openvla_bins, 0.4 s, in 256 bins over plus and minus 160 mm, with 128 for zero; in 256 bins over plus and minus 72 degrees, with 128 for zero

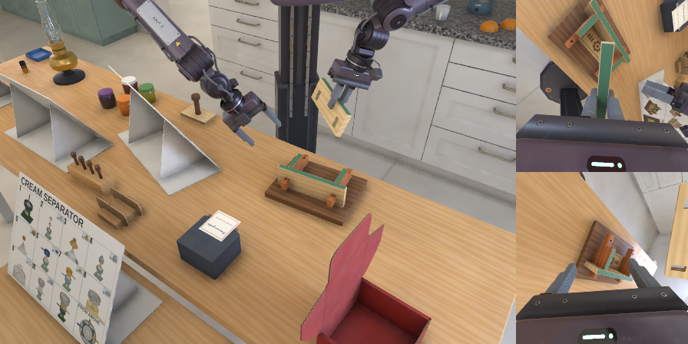R 17 -116 1204, 63 56 53, 77 -52 -37, 90. L 217 -188 1154, -33 75 57, -92 -12 -38, 16. Base. Camera 1666, -4 -76 -65

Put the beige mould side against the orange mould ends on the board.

48 162 94 126 103 157 209 137 121 119 138 106 85 0 128 128 128
